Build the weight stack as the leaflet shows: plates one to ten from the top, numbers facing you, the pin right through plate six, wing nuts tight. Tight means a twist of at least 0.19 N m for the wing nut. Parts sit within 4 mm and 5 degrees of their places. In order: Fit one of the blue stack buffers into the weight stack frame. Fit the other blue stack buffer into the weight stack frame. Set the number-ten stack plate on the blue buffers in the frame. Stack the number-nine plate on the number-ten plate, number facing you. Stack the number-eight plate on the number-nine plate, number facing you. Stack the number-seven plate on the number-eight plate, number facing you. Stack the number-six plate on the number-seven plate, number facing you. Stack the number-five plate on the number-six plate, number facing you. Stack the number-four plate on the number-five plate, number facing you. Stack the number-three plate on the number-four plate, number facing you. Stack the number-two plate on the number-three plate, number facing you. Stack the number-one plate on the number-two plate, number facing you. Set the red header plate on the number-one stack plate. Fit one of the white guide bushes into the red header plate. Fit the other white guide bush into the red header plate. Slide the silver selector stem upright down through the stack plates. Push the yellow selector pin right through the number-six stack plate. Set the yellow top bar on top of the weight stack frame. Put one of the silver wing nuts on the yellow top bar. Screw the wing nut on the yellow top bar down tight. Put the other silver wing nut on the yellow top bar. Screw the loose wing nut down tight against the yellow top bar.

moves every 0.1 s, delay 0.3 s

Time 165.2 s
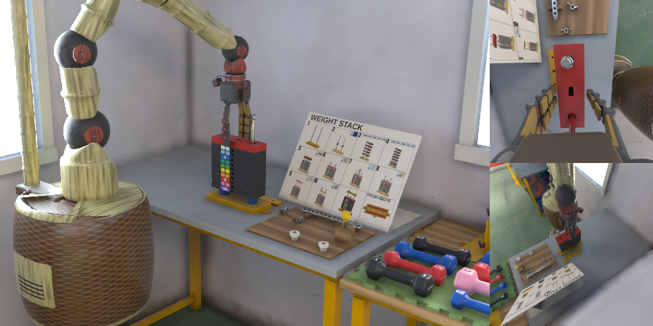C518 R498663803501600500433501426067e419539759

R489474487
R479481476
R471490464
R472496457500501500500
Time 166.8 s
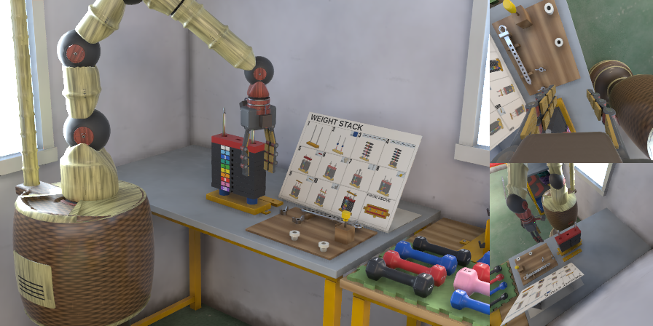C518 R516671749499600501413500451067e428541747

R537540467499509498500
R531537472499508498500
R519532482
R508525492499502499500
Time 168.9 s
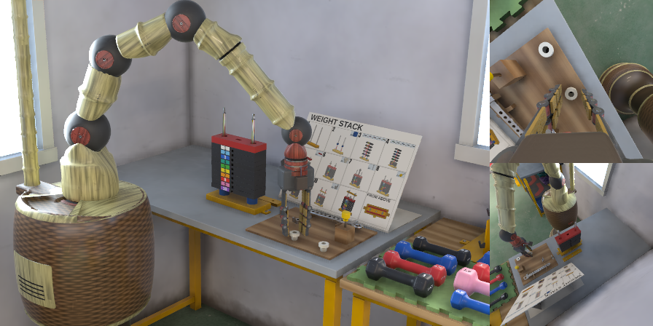C518 R540706727500600500405500469041e464564737

R499498500500500500460
hold
hold
R499499500500500500461
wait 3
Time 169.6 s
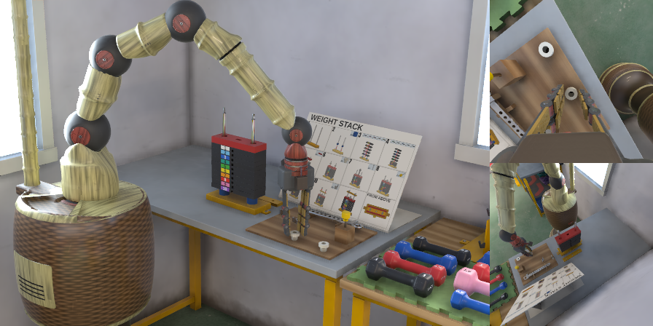C518 R540706727500600499405500469028e464564737

hold
hold
hold
R499493499
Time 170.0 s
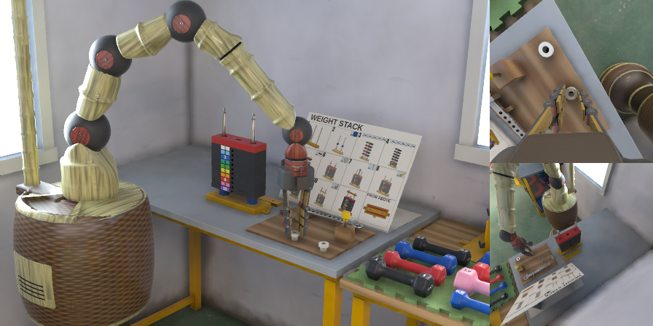C518 R540706727500600499405500469025e465564737

R499484499
R497472503
R494463509500498500500
R490456516500496500500
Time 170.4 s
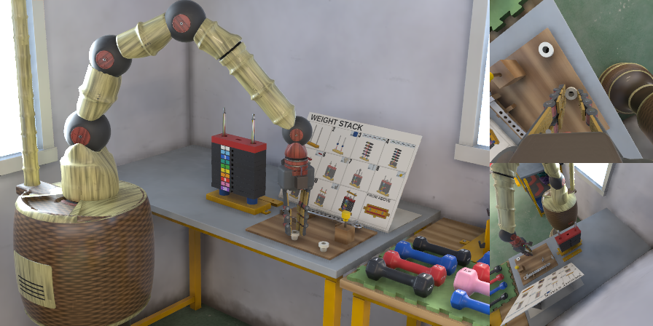C518 R540705727500600499405500469025e464564737

R486450523500494500500
R485445528501493500500
R484443530501492501500
R485445532500491501500
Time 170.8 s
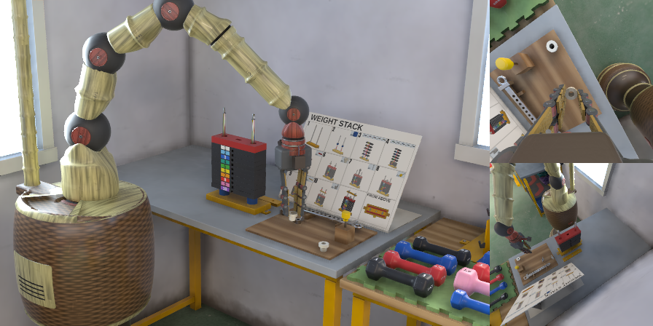C518 R537690731501600499406501465025e457557739

R486446533500491501500
R487447535500491501500
R488448537501490501500
R489449539501489501500
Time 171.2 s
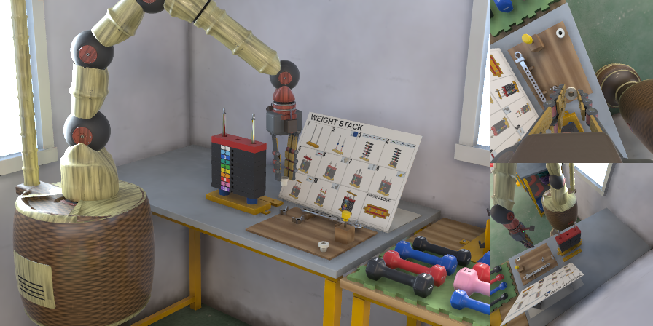C518 R532668744501600499411501455025e442546744

R490449540501489501500
R489451542500489501500
R486454544500489501500
R480459545501488501500
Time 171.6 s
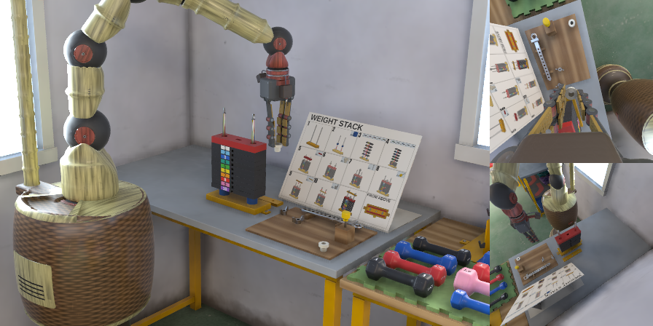C518 R527648759501600500418500442025e431540749

R474466546501487500500
R473475542501488500500
R475486535501490501500
R483497524501493501500
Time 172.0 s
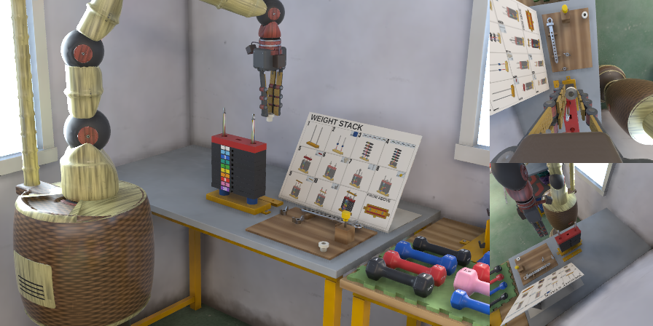C518 R522631776500600499429500430025e423537752

R491509513501496501500
R496512504
hold
R499500500
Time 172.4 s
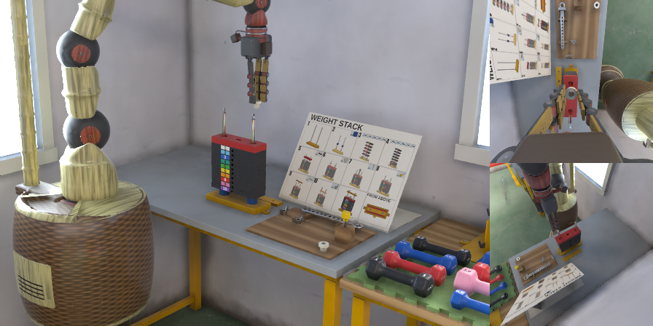C518 R513626789501600500438500422025e417535754

R499498500
hold
hold
R497501502
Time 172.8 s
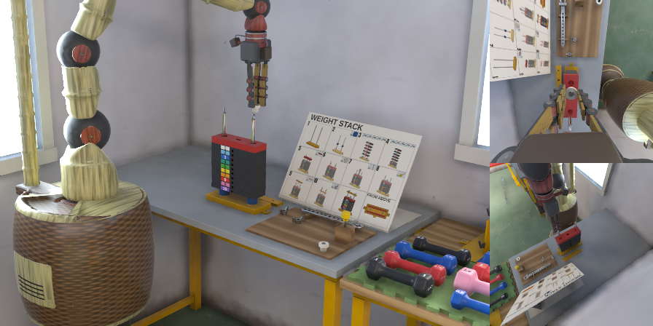C518 R513629790500600500438500421025e417535754

R495503504
R494507504
R496509502
R497512500
R499513500
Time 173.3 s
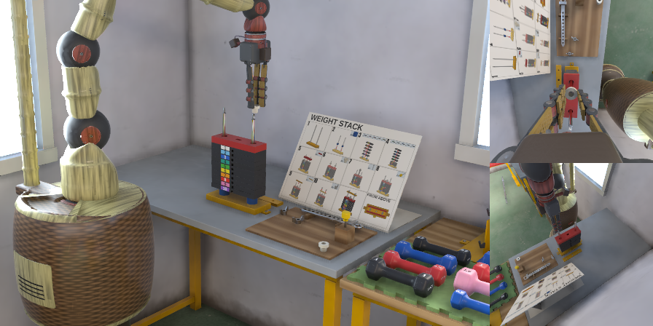C518 R512630791500600500438500421025e417535754

R499517499
R499523499
R499533499
R500541499
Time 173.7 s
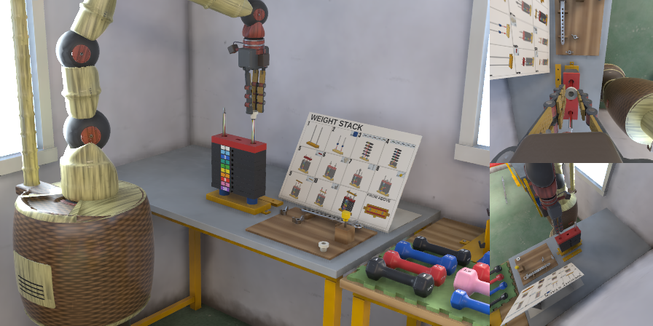C518 R511635791500600500438500421025e418536755

R500539499
R500529499
R500518499
R500512499
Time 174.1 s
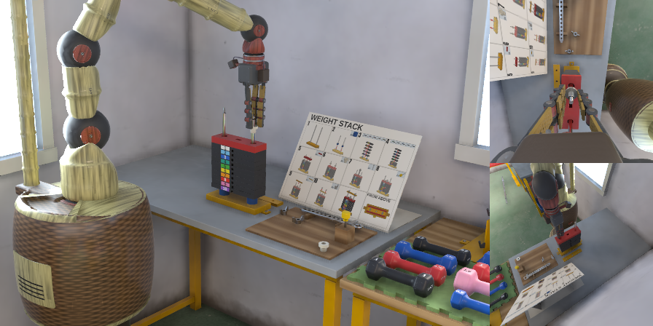C518 R511649791499600500438500421025e422538756

hold
R500502499
hold
hold
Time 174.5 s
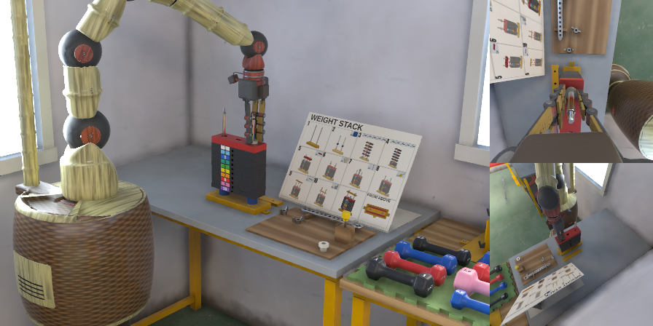C518 R511658791500600500438500421025e425540757

R500504499
R500506499
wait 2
R500503499500500499517
R499500499
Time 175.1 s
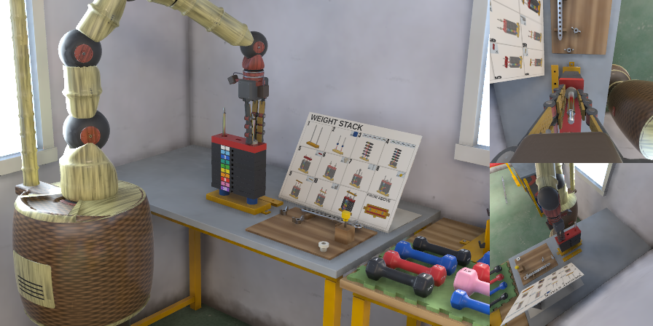C518 R511658791500600500438500421025e426540758

hold
R499499499
hold
hold
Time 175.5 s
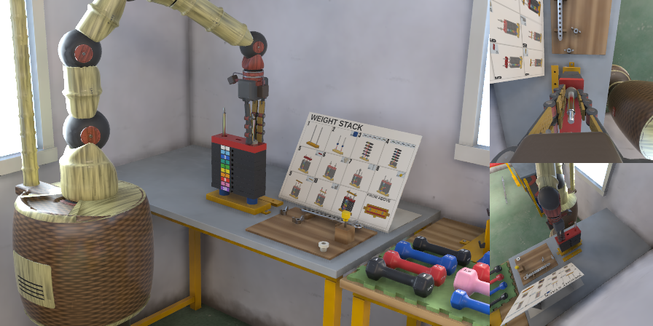C518 R511658791500600500438500421025e425540758

hold
hold
R499498500
hold
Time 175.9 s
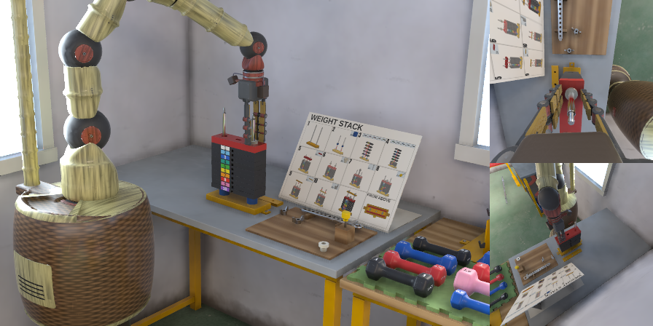C518 R512658791500600500438500421042e425540757

hold
hold
R502489497
R507481492
R520479483
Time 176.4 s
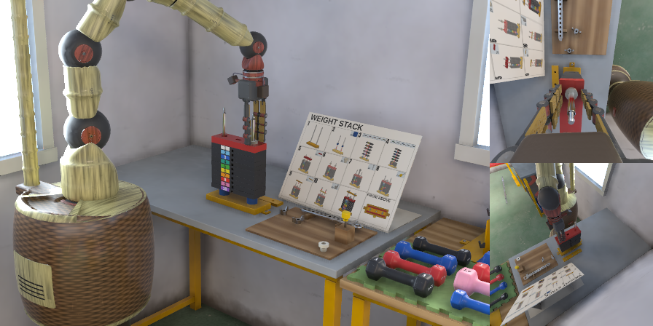C518 R512658791501600500438500421042e425540757

R530486472500501500500
R535500461500505500500
R532514453500509500500
R529523448500512500500
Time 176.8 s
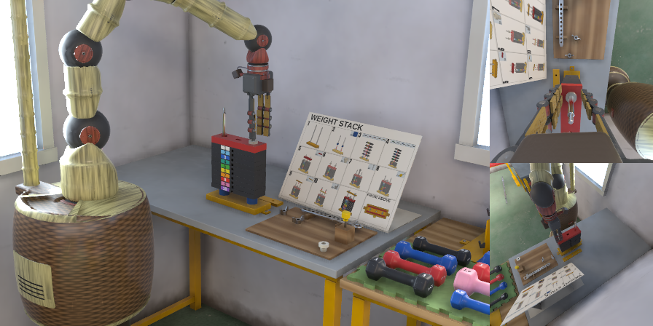C518 R517652787501600500438501421042e425539756

R527526445499514500500
R526528444499514499500
R526530444499513499500
R526530445499512499500
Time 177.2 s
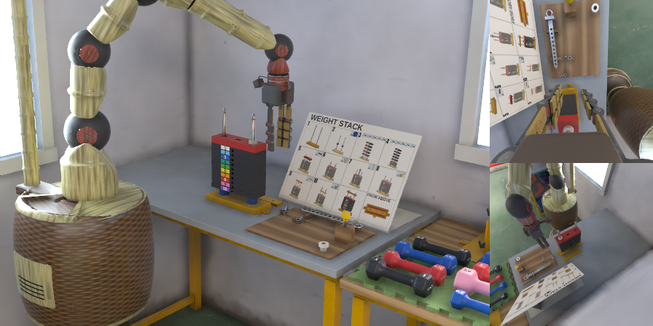C518 R530658768500600501429500430042e436542753

R526531445499512499500
R525532445499511499500
R524534446499510499500
R523536447499509499500
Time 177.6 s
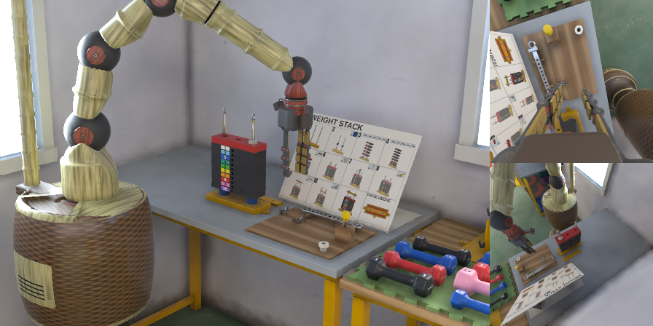C518 R541671745499600501417500444042e448549746

R522537448499508499500
R521536452499507499500
R518533459499506499500
R511529474
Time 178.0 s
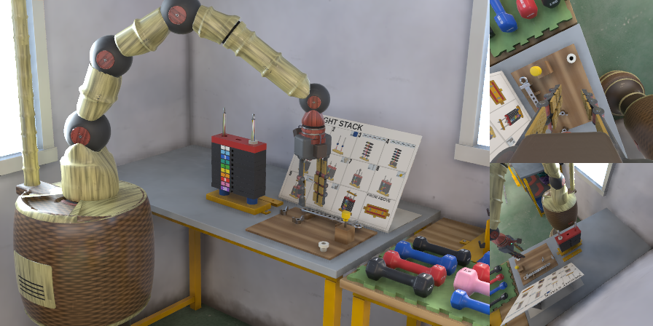C518 R551685723499600501410500456042e462559737

R505524488
R501514497
hold
hold
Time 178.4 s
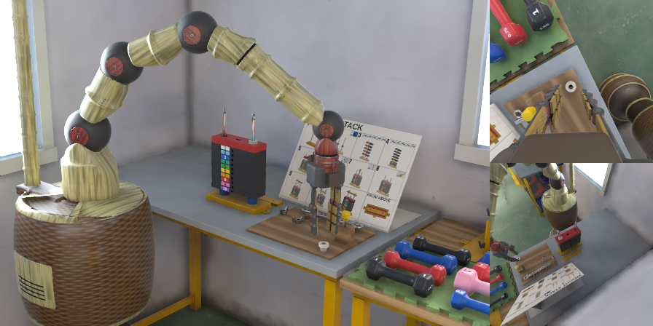C518 R558699709499600501408499462042e472570728

hold
hold
hold
R499498501
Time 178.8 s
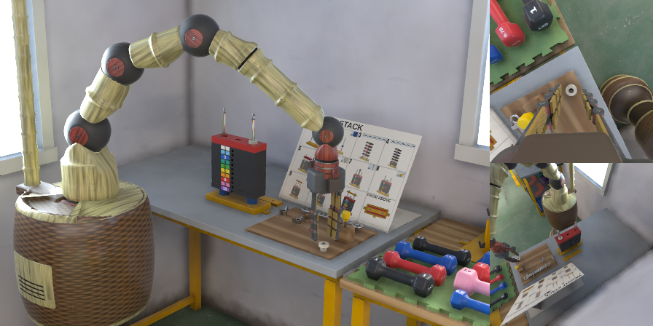C518 R558701708500600500408500462042e474572728

R498498501
hold
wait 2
R500503499500501500500
R500508499
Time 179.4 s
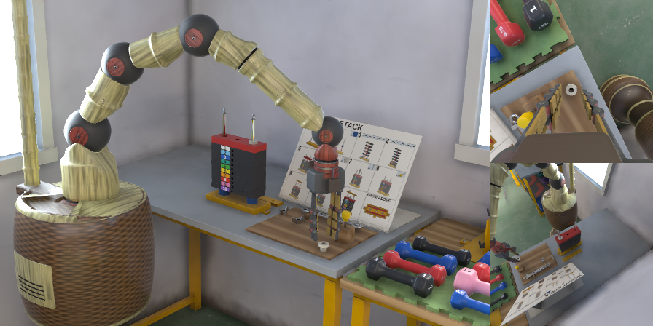C518 R558701709500600500408500462042e474572728

R499511499
R499509499
hold
R499500500
hold
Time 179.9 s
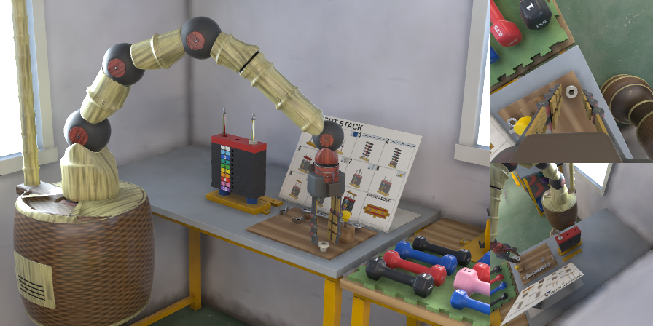C518 R558705708500600500407500463042e475574728

hold
R499498500500500499460
R499498500500500499460
R499498500500500500460
hold
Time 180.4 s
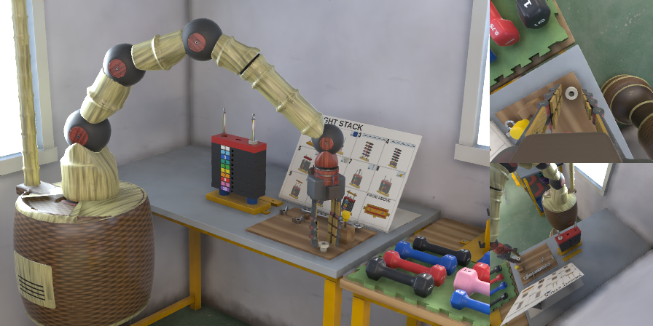C518 R558706708500600500407500463042e476574727

hold
R498498500500500500464
hold
hold
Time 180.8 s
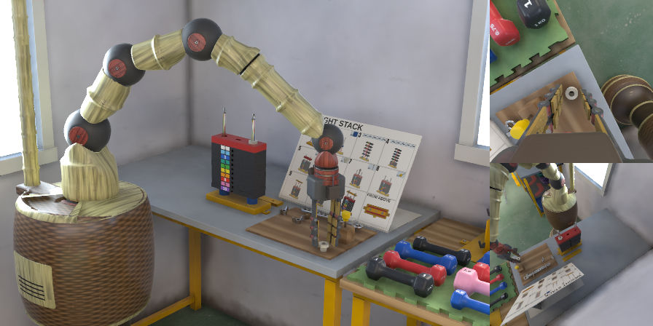C518 R558706708500600500407500463036e476574727

hold
hold
R499496500
R499488500
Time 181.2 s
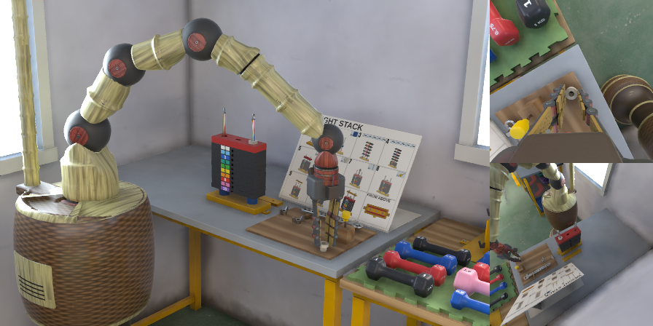C518 R558706708500600500407500463025e475574728

R499477502
R495468511500498499500
R491464523500496500500
R487461536500495500500
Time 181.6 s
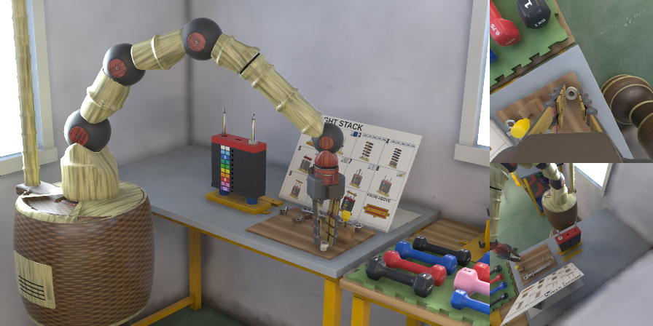C518 R558705708500600500407500463025e475574728

R485458545500494501500
R483456549500493501500
R482456550501492501500
R482457549501492500500
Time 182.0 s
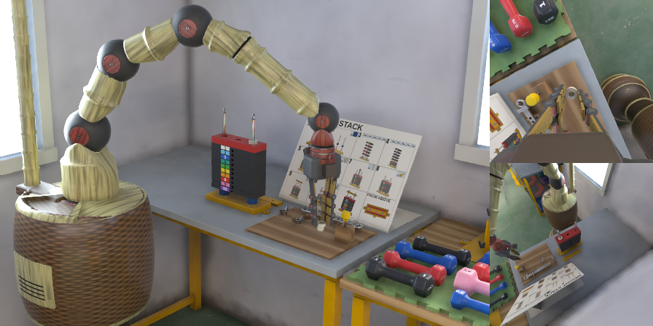C518 R556691717501600499409500459025e468565733

R482456549501492500500
R481455548501491501500
R479454547501490501500
R478454545501489501500
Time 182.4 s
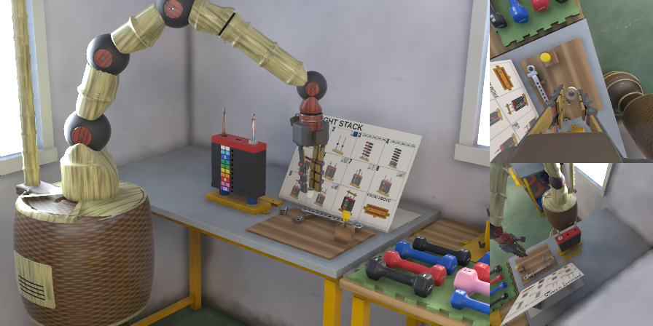C518 R549675737501600499414500449025e457554742

R476453544500488501500
R475452542500487501500
R473452541501486501500
R471453540501485500500
